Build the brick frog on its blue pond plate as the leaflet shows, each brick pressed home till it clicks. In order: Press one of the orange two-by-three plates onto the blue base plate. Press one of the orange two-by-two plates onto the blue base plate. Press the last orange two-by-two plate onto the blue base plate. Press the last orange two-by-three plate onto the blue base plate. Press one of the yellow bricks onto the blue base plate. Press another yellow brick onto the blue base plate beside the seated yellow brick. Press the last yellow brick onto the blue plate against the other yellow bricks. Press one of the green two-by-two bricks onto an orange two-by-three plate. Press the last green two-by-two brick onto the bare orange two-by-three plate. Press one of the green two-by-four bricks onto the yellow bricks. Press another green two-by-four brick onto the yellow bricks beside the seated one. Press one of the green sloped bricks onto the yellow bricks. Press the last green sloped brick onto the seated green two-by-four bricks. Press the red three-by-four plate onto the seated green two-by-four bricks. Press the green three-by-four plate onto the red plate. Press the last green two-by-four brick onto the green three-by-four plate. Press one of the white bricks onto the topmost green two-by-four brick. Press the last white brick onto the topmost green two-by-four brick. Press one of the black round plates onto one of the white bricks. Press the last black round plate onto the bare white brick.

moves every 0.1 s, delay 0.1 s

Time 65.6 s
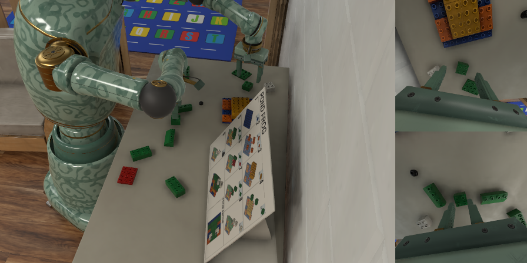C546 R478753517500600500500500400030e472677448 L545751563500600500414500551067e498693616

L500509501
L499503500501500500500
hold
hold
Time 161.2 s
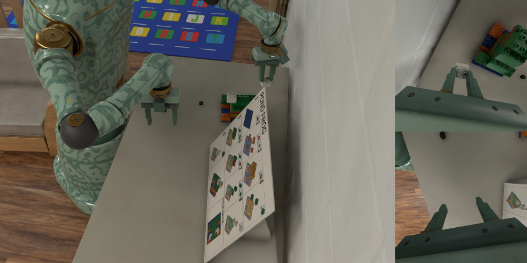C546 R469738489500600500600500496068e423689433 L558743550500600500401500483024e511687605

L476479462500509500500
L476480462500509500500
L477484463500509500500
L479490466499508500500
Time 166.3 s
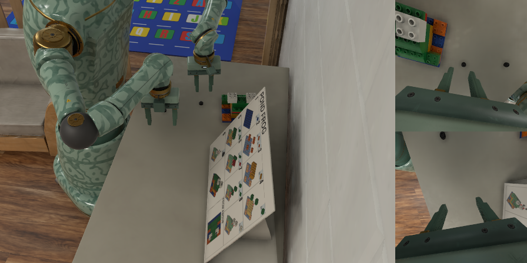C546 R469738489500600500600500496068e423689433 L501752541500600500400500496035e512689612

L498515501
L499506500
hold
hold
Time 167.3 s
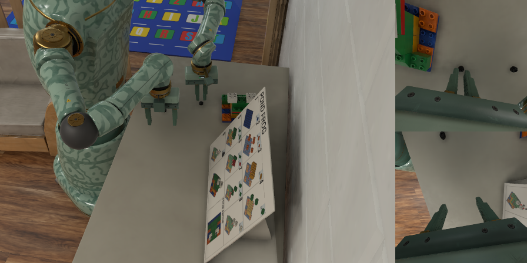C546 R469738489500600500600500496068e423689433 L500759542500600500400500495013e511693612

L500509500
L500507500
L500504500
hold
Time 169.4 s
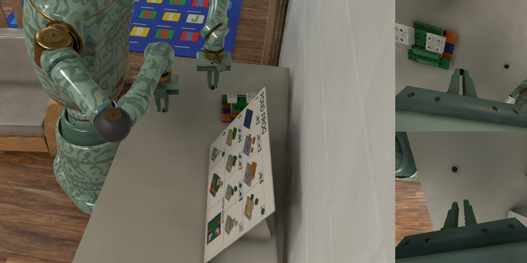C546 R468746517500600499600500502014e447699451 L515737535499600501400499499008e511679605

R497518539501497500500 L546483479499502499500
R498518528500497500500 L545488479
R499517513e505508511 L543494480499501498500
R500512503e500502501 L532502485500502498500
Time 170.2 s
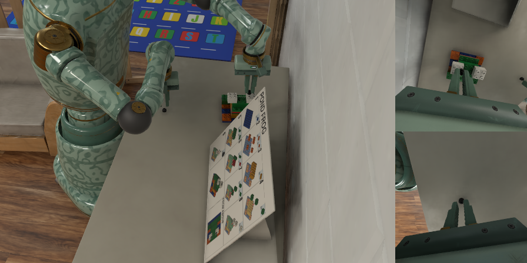C546 R467756532500600500600500507014e453705461 L541734523500600500400500503008e505681585

L499500500
hold
L500500500
hold
hold
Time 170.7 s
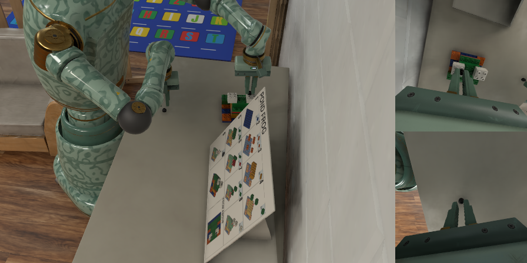C546 R467756532500600500600500507014e453705461 L541735523500600500400500503008e505681585

R499506499 L499503500
R499512497 L499507499501500501500
R500512498 L500507499
R500508499 L500505499
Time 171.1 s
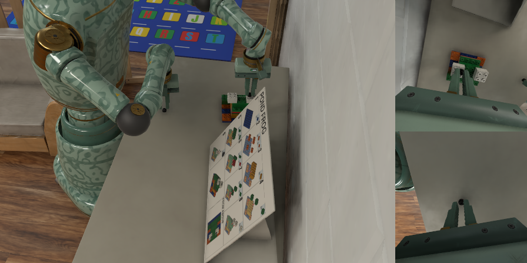C546 R467760531500600500600500507014e452706461 L541737522499600501400499503008e505681584

R499504500 L499503501
L498501503
L500501502
L502501499
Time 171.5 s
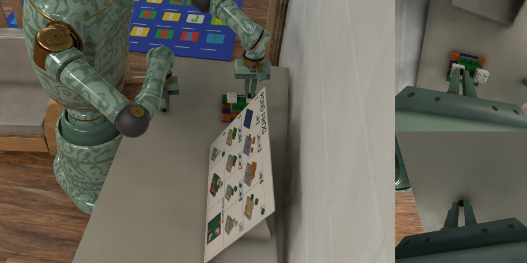C546 R467761531500600500600500507014e452707461 L541738523499600501400499503008e505682584

L502504499
L501508499
hold
hold
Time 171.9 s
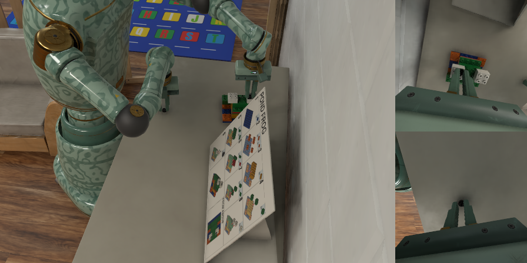C546 R467761531500600500600500507014e452707461 L541738522499600501400499503008e504683583

R501500500 L500503500
L500501500
L500500500
hold
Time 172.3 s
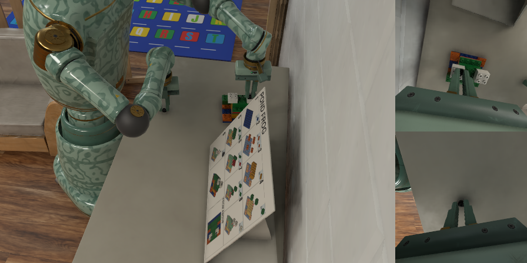C546 R467761531500600500600500507014e452707461 L541738522499600501400499503008e504683583

hold
R499500500500500500486 L500500500500500500511
hold
hold
R500500500
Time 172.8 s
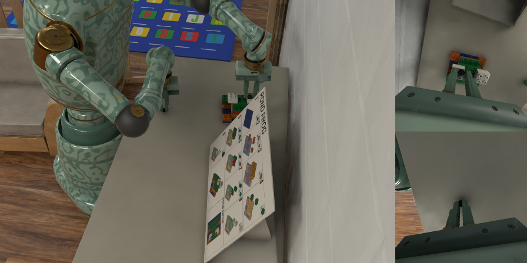C546 R467761531500600500600500507008e452707461 L541739522499600501400499503019e504683583

R500495500 L499494501
R500486500 L498485502
R506475496500501500500 L492478510
R515466489 L481477523499500499500
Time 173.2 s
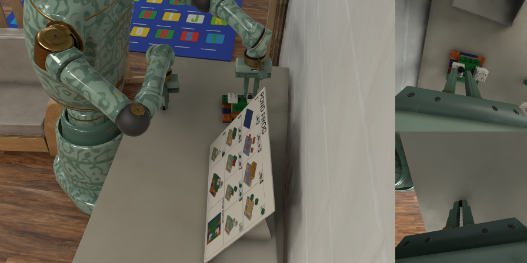C546 R468757531500600500600500507008e452706460 L541735523499600501400499503019e504681583

R525466481500502500500 L473481535
R532471475 L468487541
R537477473500502500500 L466493542
R540481474499502500500 L466495542
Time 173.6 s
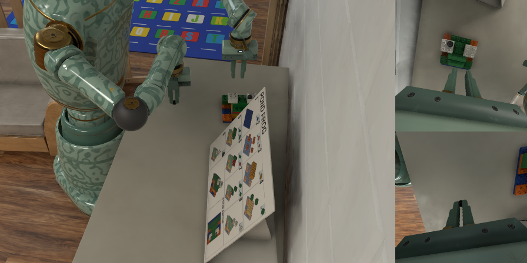C546 R479744522500600501600500504008e452696456 L529728537501600500400501503019e511677604

R543482478499502500500 L466496542
R545481485 L469497538
R548481494500502499500 L475498531
R549481502 L482499523
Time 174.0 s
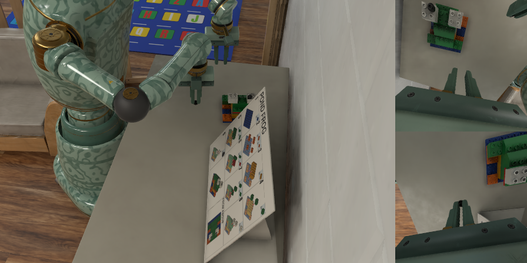C546 R498736513499600500600501502008e454688455 L516726554501600500400501503019e513674624

R548483509499502499500 L489500514500500501500
R548484515
R545490518499502499500
R540499517 L499499500
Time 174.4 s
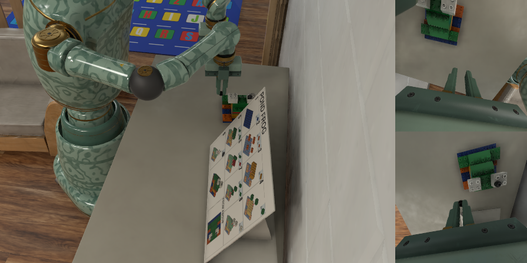C546 R521729518498600500600502499008e465679474 L513726559500600500400500503019e512674631

R528508512500501498500
R514514506
R504513502
R500507501
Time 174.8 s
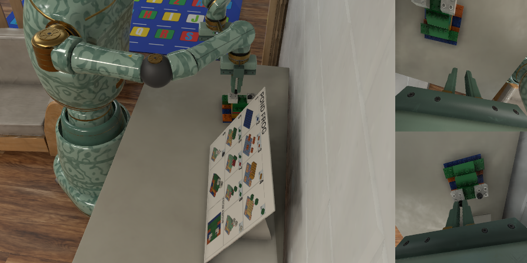C546 R529733521500600500600500498008e468680482 L512726559500600500400500503019e512673631

hold
hold
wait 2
R499503500
R499506500
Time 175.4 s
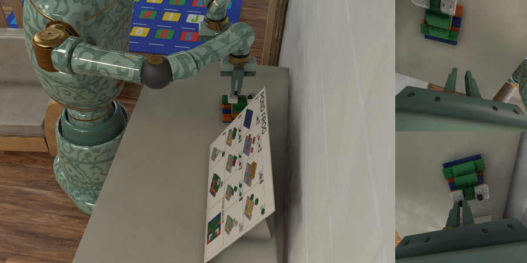C546 R529734522500600500600500498008e468682482 L512726559500600500400500503019e512673631

R499507500501500500500
R500505500
R501502499
R501502498
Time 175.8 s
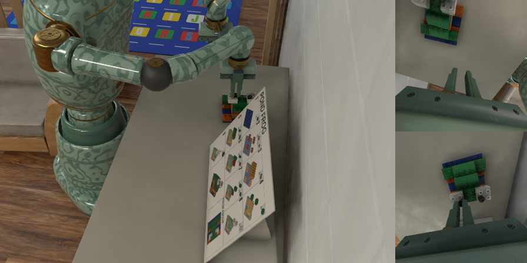C546 R529736521500600501600500498008e468683481 L512726559500600500400500503019e512673631

R499502499
R497502501
R497506501
R498508501
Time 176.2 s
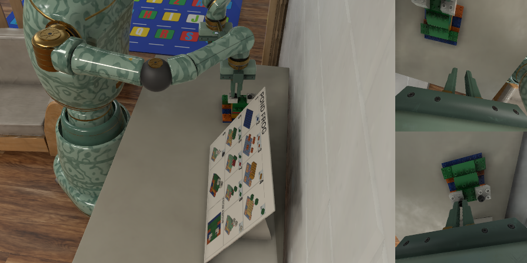C546 R529736521500600501600500498008e468684481 L512726559500600500400500503019e512674631

hold
hold
R498503501
R498501501
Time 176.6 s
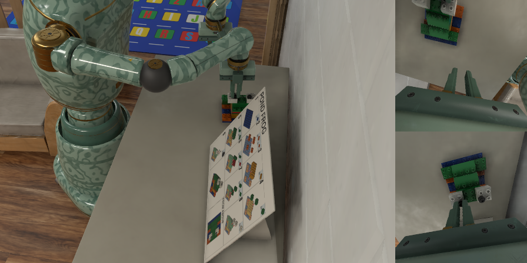C546 R529737521501600501600499498008e468684481 L512726559500600500400500503019e512673631

R499500501
R499500501
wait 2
R499500501500500500540
R499500500500500500540
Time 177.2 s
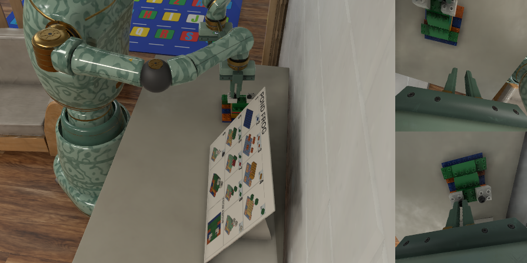C546 R528737521500600501600500498008e468684481 L512726559500600500400500503019e512673631

R499500500500500500535
hold
R499494500 L498500504
R499485500 L495500512
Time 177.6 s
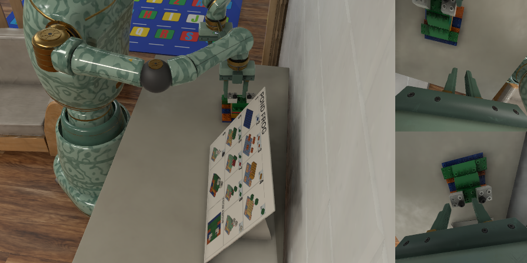C546 R528737522500600501600500498050e468684481 L512726559500600500400500503019e512673631

R491478495 L490499524
R477474487 L485499536
R464477480 L483499541
R457485477 L484500539
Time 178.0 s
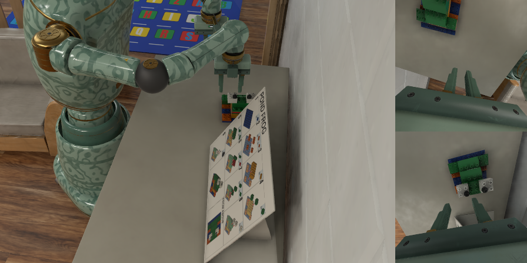C546 R520727517501600501600499498050e464679470 L507726573501600499400501503019e508673645

R453493475 L487500533
R453497474 L490500523
R452498473 L493500514
R452499474
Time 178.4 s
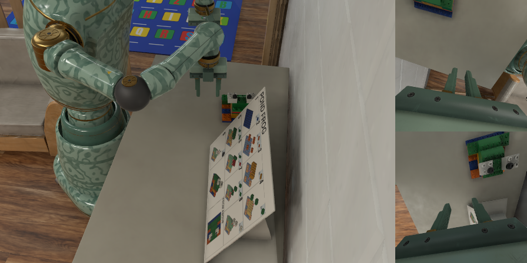C546 R500725506501600501600499498050e451679452 L503726583500600499400500503019e504674655

R452500474
R452501474 L500499500
R454500475499500501500
R458500477
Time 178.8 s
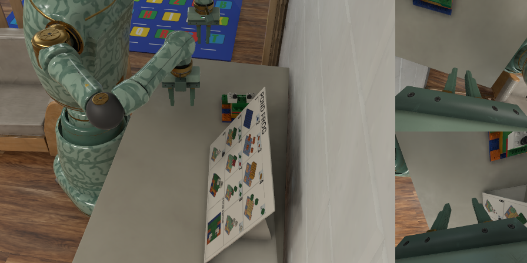C546 R480725495501600500600499498050e435680439 L503726583500600500400500503019e504673655

R466500481
R475500487
R485500493
R494500497
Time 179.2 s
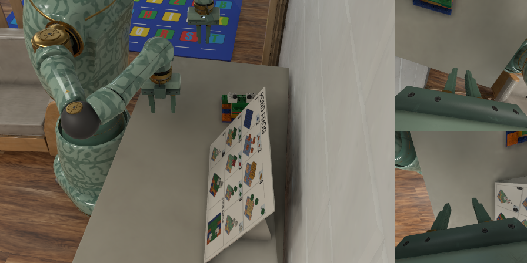C546 R469725490501600500600499498050e425680433 L503726583500600500400500503019e504673655

R498500499500500501500
hold
hold
hold
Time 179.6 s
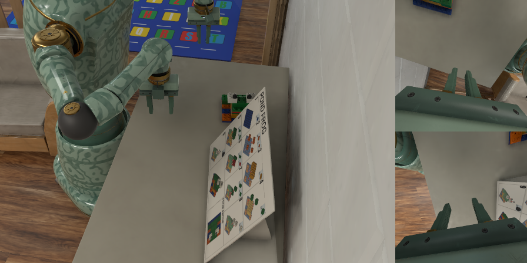C546 R469725489500600500600500498050e424680433 L503726583500600500400500503019e504673655

hold
hold
hold
hold
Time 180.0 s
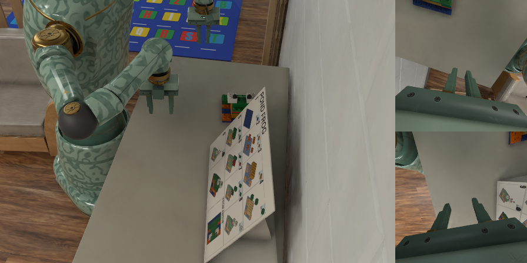C546 R469725489500600500600500498050e424680433 L503726583500600500400500503019e504673655

hold
hold
hold
hold
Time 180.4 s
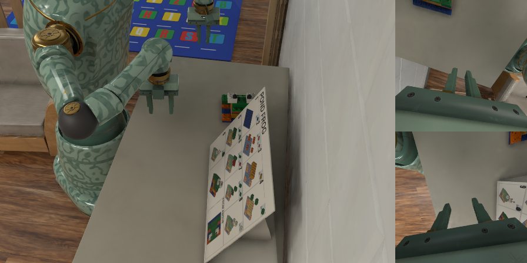C546 R469725489500600500600500498050e424680433 L503726583500600500400500503019e504673655

done
